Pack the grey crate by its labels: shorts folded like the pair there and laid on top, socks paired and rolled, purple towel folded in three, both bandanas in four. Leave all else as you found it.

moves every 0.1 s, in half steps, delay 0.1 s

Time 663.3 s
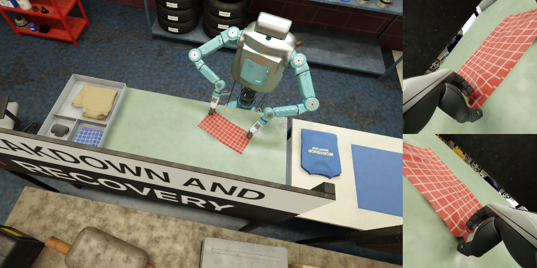C562 R541891505499600497454497411043t515518624i521576626m504576626e504820577 L612891455498600498570503571043t515482624i521424626m504424625e701826480

R503472507 L503472501
R503466507 L503466501
R503460507 L503460503
R504462505 L501462502
R502476504502500499500 L501476502
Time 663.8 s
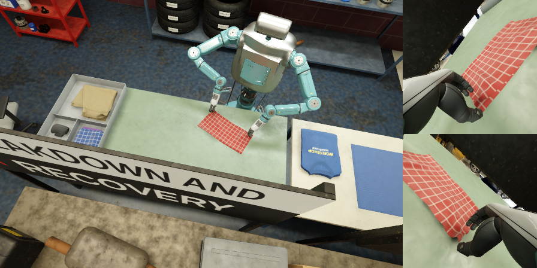C562 R542883506499600497454497411043t515518624i521576626m504576626e502817579 L612883455498600498570503571043t515482624i521424626m504424625e702823479

L500492500
hold
R500500500 L500500500
hold
B500498502
B500494506
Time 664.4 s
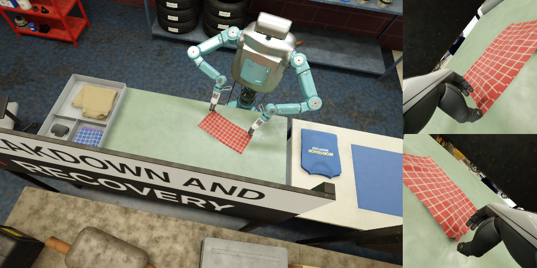C562 R542881507499600498454498411043t515518624i521576626m504576626e502816579 L612881455498600498570503571043t515482624i521424626m504424625e703822479

B500487513
L498500501499500498500 B500479521
B499472528
B499466534
B500460540
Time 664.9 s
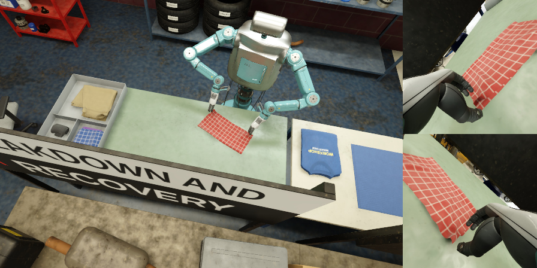C562 R539881505499600498461498408043t515518624i521576626m504576626e494816575 L612881459499600498564502576043t515482624i521424626m504424625e701822487

B500455546
B500449551
B500444556
B501441561
B501438564
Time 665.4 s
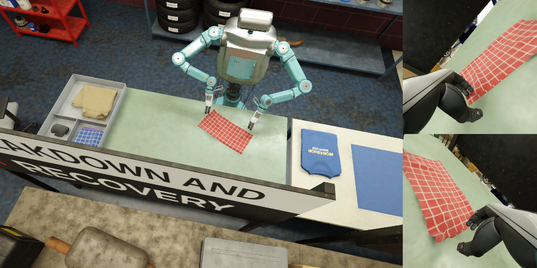C562 R530881501499600498480498402043t515518624i521576626m504576626e474816562 L611881470499600498548502587043t515482624i521424626m504424625e693822514

B501434566
B501432569
B502430571
B502430571
B502430571
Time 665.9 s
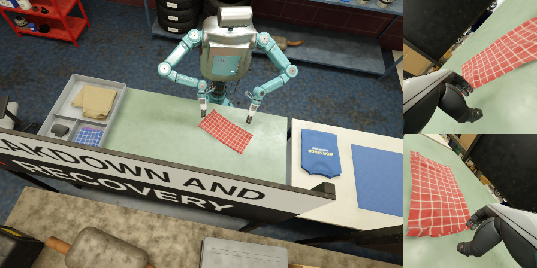C562 R520881493500600498506498400043t515518624i521576626m504576626e450816537 L606881484500600497524502597043t515482624i521424626m504424625e675822547

B501430571
B501431570
B501434567
B501437565
B501440562
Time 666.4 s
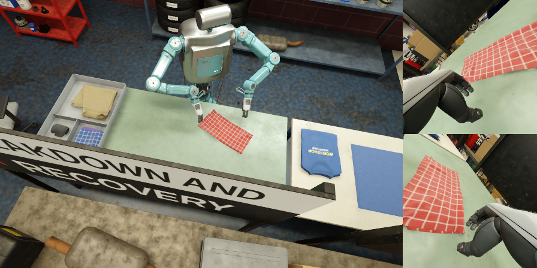C562 R512881482501600498533498405043t515518624i521576626m504576626e433816505 L598881497501600498497502600043t515482624i521424626m504424625e647822576

B501443557
B500448552
B500453548
B500458543
B500464536
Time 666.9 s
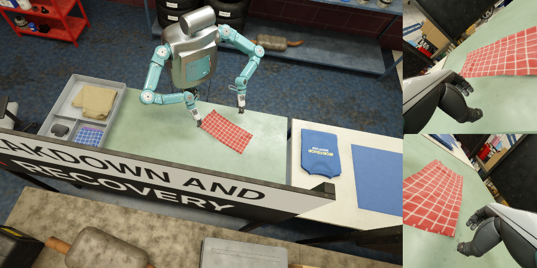C562 R508881472501600498551498414043t515518624i521576626m504576626e426816478 L589881504501600498476502597043t515482624i521424626m504424625e620822592

B499471529
B499478523
B499484516
B500491509
hold
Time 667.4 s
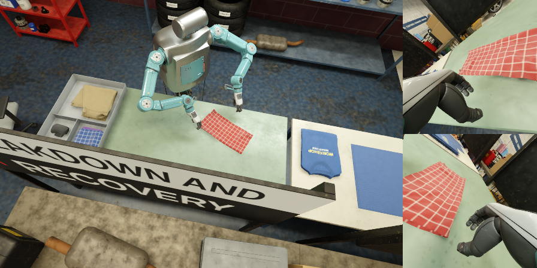C562 R507881467501600498559498419043t515518624i521576626m504576626e425816464 L585881507501600498467502595043t515482624i521424626m504424625e605822598

hold
hold
hold
hold
hold
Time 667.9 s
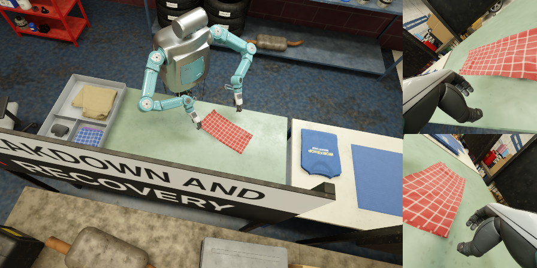C562 R508881467501600498559498420043t515518624i521576626m504576626e425816463 L585881507501600498467502594043t515482624i521424626m504424625e604822598

hold
R512500495500496500500 L497500492500496500500
R527502487501492498500 L493502481499492502500
R545504478501486498500 L489504467499488502500
R556506474501482498500 L487506460499484502500
R562504471501482498500 L485504456497482503500
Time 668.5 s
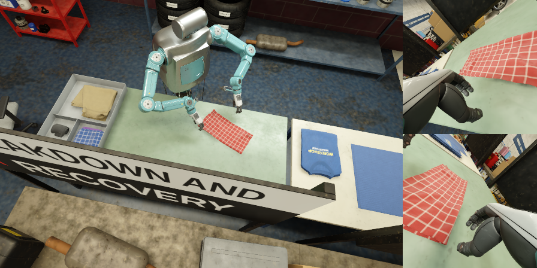C562 R513881465502600499564498423043t515518624i521576626m504576626e428815462 L584881503501600498462502593043t515482624i521424626m504424625e603824594

R563504472503482497500 L484504457497482503500
R563504472503480497500e545490494 L484506457499484502500
R563504470503480497500e546488495 L485506456499484502500
R563504470501480498500e547490498 L485504456499482502500
R562504471501482496500e550494500 L485504456497482503500
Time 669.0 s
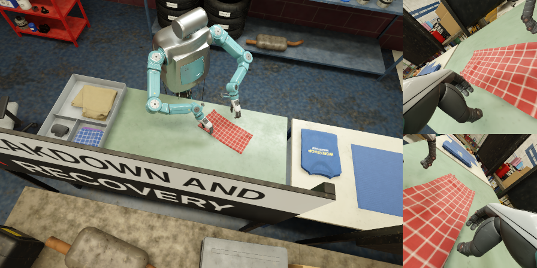C562 R530883457503600501576498435043t515518624i521576626m504576626e440814461 L580883492499600496448503585043t515482624i521424626m504424625e597829582

R562504471501482496500 L484504457496482502500
R562506471501480498500 L485504456497482500500
R562506471501480498500 L485506456499482502500
R560504473503482497500 L485504459499484502500
R549502476503486497500 L487504466499488502500
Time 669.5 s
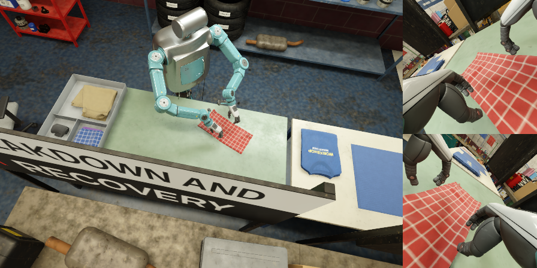C562 R546884450505600504586498450043t515518624i521576626m504576626e454812462 L576884480498600494435503576043t515482624i521424626m504424625e589833570

R537502482500490497500 L492502475499490502500
R519502490498494499500 L496502486
L498500496
hold
hold
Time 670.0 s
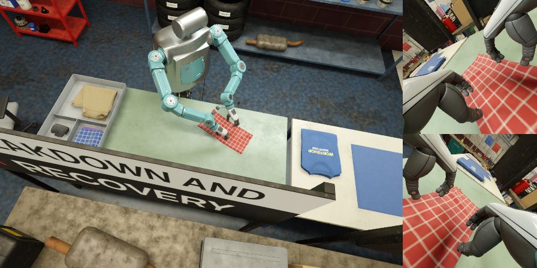C562 R554885446506600505590497457043t515518624i521576626m504576626e463811464 L574885474497600493429503571043t515482624i521424626m504424625e584833564

hold
hold
hold
R499502502
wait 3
R502510501500498500500 L500512500
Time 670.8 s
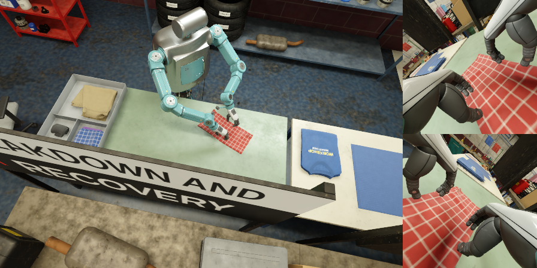C562 R554885446506600505590497457043t515518624i521576626m504576626e462812464 L574885474497600493429503571043t515482624i521424626m504424625e584833564

R502522504 L498522499497502500500
R503528505503496500500 L496528499e499506504
R505524504 L497526500497502500500
R503514503 L500516500499502502500
hold
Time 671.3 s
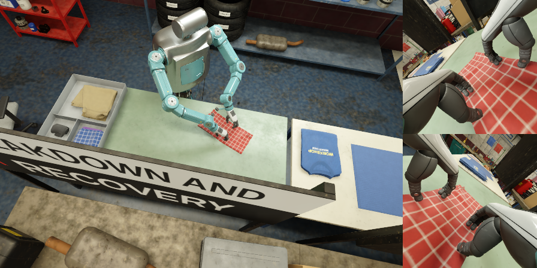C562 R555890447506600506591497459043t515518624i521576626m504576626e464814466 L573890474497600492430504572043t515482624i521424626m504424625e583835565

R500500500 L500500500
hold
hold
R500504500 L500504500
R500510500 L498510499
R500516500 L498516499
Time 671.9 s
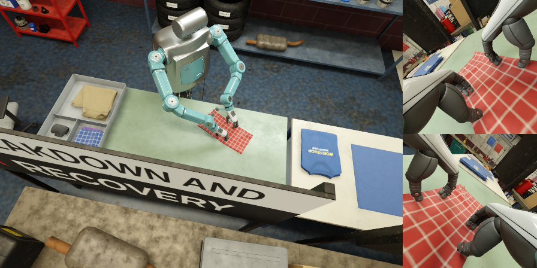C562 R555891448506600506591497459043t515518624i521576626m504576626e464815466 L573891474496600492430503572043t515482624i521424626m504424625e583835565

R502518501 L498518499
R502516501 L500516500
R499514502 L500514500
Rt501500500 L502512501
R499510502 L502510501501500498500
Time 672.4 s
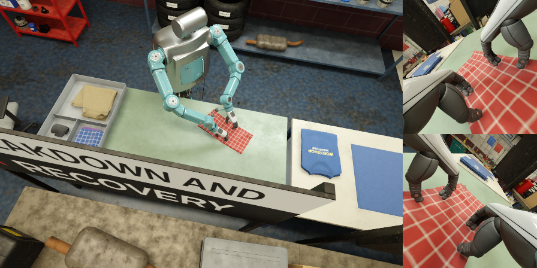C562 R555893448506600506591497459043t514517624i521576626m504576625e466816467 L573893474496600492431503572043t514482624i521424626m504424625e582836564

Rt502500500 Lt502501500
R498508499 L502508501
Rt501503500i500497500m500499500 Lt501496500i500502500m500501500
Rt501510499i500493499m500496499 Lt501491499i500506499m500503499
Rt501517497i500489498m500494499 Lt501484498i500510498m500505499
Rt501517497i500490498m500494499 Lt501483497i500511498m500505499
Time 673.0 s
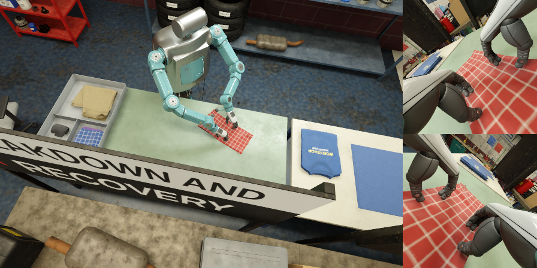C562 R555893448506600506591497459035t515522624i521571625m504574625e465816467 L573893474496600492431503572036t515478624i521428625m504426625e582836564

R500506500t501514497i500491498m500494499 Lt501483496i500511498m500507499
R499506502t500505500i500496500 Lt500492498i500506499
Rt500498501i500499500 L499506502t500499500i500502500
R497506500t499495502i500502501m500499501 Lt499505502i500498501m500501501
R498508499t499495502m500499502 L500506500t499506502i500497501
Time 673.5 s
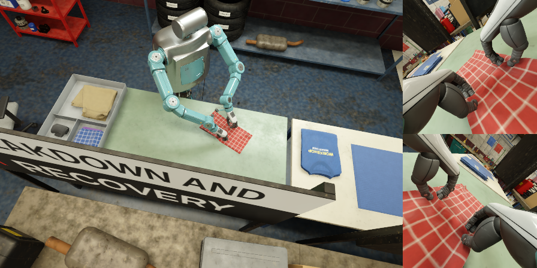C562 R555893448506600506591497459014t516536622i521562624m504567623e465817467 L573893474497600492431504572011t516462621i521439623m504433623e582836564

Rt499495501i500502501 Lt499506502
Rt499495501 L500508500i500498501
Lt500505502i500498501m500499501
Lt500505502
Rt500495502i500503501m500503501 Lt500507502i500497500m500497501
R496510502500500500500t500494502 Lt500508502i500497500m500498501
Ri500503501 L499508502t500509502
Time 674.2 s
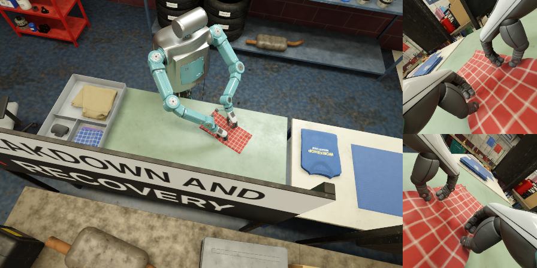C562 R556893448507600506591496459019t516532623i521566625m504566624e466817468 L573893474497600492431504572018t515466623i521434625m504433624e582836564

Ri500499500m500500501 Lt500504501
R496510499t499495501i500499500 L500508503500500500500t500498500i500504500m500501500
Rt500497501m500501501 Lt501487497i500510498m500504499
R496510499500500500500t500507498i500494498m500498499 Lt502476492i500517495m500508498
Rt501518495i499487496m500494498 L500508500498500499500t503471487i499520493m500510497
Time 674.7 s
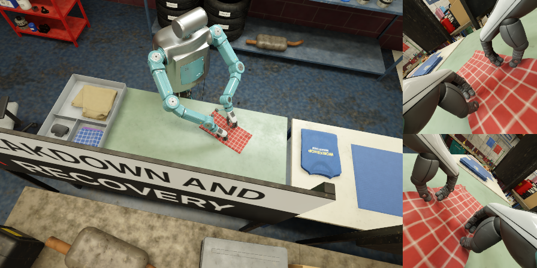C562 R555893448507600506591496459021t516530624i521566625m504567625e465817467 L573893474497600492431504572010t516462622i521439624m504435624e582836565

Rt503529488i499480493m500490496 Lm500509497
R497508500498500499500t503526488i499482493m500490497 L500506503t502479490i499515494
Rt502521489m500492497 L500508503500500497500t503479489i500516493m501508498
R497506500498500499500i499484494m500493498 Lt503478489i500517493m501508498
R498506499t503521489 Li499518492m501509497
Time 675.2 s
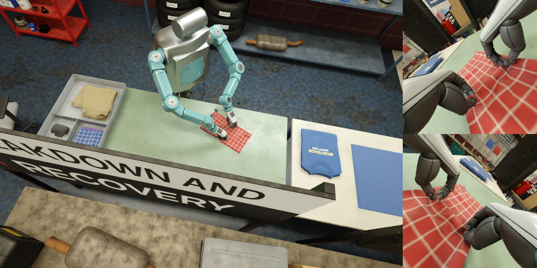C562 R555894448509600505591494459000t516544620i520557623m504558622e464817467 L573894474499599490431506572000t517455620i521441624m504439623e582836565

R498508499498500499500t503522489i500482493m500494498 L500510503500500500500t502477488i499519492
Rt503523489i500481492m500493498 Li499519492m500509497
L500510503500498500500
R497510500t502524488i498480491m501493498 Lt502477488m500510497
Li500520492
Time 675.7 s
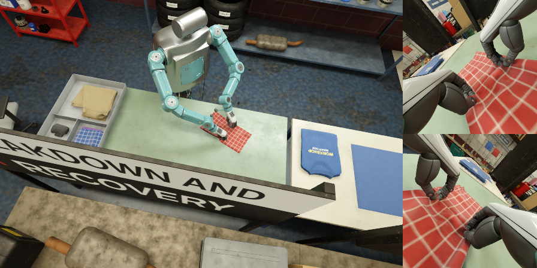C562 R555893448510599504591492460000t516545621i520557624m504556623e464818467 L573893473500599489431508572000t516455621i519441624m504440623e582837565

Ri501479491
R495510496t505525487i503478491m500493497 Lt504476487
R495510496502502501500 Li501520491
R496510499i501478490m500492497 Lt504475487m501509496
Rt503525487i499477490
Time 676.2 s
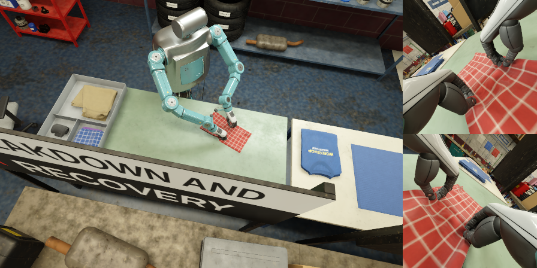C562 R555893448511599504591492459000t517545621i521557625m504555623e464818467 L573893473500599489431508572000t514456621i516441624m504442624e582837565

hold
Ri499477489 Li504521491
Rt504526486i500476489m501492497
hold
Rm500492496 Lm500509496
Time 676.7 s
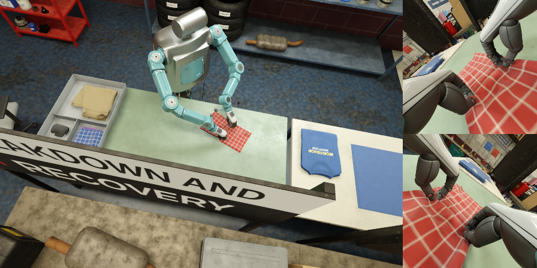C562 R555893448511599504591492459000t517545622i522557625m505554624e463818467 L573893473500599489431508572000t515456621i516441624m504441624e582837565

Rt503527486m500492496
R497506500 L503506503
R497498500t502527485 L503498503
R498486499i497475488 L502486501
R500472500t502527485m500492496 L500472500500500500500
R500462500 L500462500
R500460500 L500460500
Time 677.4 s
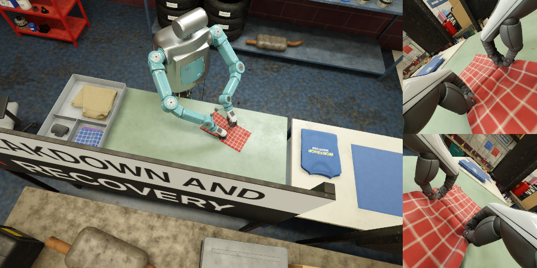C562 R555890448510599505591493459000t517546622i522557626m504553623e462816466 L573891474499599489431507572000t515456621i516441624m504442623e583836565

R500462500 L501462498
R500464500 L500462500
R500468500 L500466500
R500474500 L500474500
R500484500 L498486499
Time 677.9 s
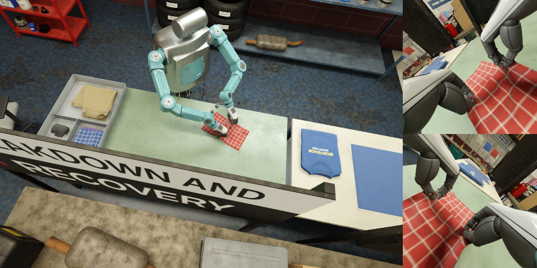C562 R555881448510599505591493459000t517546622i522558626m503552623e460812464 L573880474499599489431507572000t515456621i516441624m504442623e585833565

L500494500
hold
hold
R500500500
R500494500 L500494500
R500484500 L500484500e508488497
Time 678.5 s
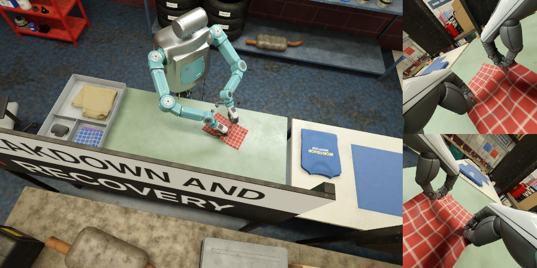C562 R555878448510599505591493459000t517546622i522558626m503552623e459811463 L573878474499599489431507572000t515456621i516441624m504442623e585833565

R500474500 L501474498
R500466500e499474492 L501466498502500501500
R500462500500500503500e501474493 L500464500
R500462500e498476493 L500462500
R500462500 L500462500
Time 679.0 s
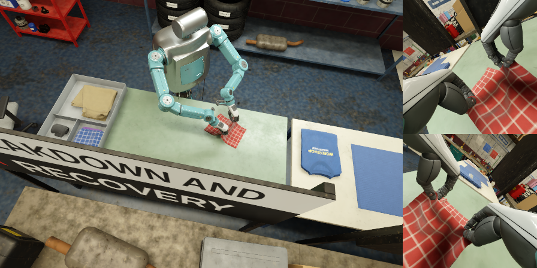C562 R555871448509599504591493459000t517546622i521558626m503552623e459806462 L573871473499599490431506572000t515456621i516441624m504442623e587829563

R500462500 L501462498
R500462500 L500462500502500501500
R500462500 L500464500
R500464500502500501500 L500462500
R500464500 L498462499
